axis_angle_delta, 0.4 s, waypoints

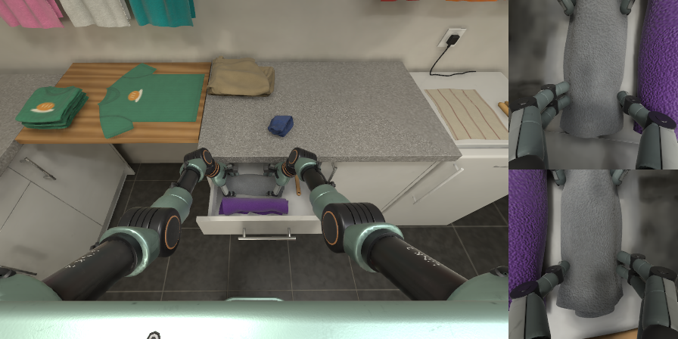R 594 -59 26, 16 41 -90, 99 0 17, 68, tips 0 -44 146, 12 42 147, -12 42 147. L 593 84 25, 16 -41 -90, -98 0 -18, 69, tips 0 44 146, 12 -42 147, -12 -42 147. Base. Head 0 56. Camera 125 0 830, 56 0 -83, 0 -100 0

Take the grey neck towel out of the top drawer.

right position: 0.0 0.0 -0.2; rotation: -0.39 -0.91 0.15 0.3; gripper: 6.9; thumb: 0.0 0.0 -0.1; index: 0.0 0.0 0.0; middle: 0.0 0.0 0.0
left position: 0.2 -0.1 -0.1; gripper: 6.9; thumb: 0.0 -0.1 -0.1; index: 0.0 0.0 0.0; middle: 0.0 0.0 0.0
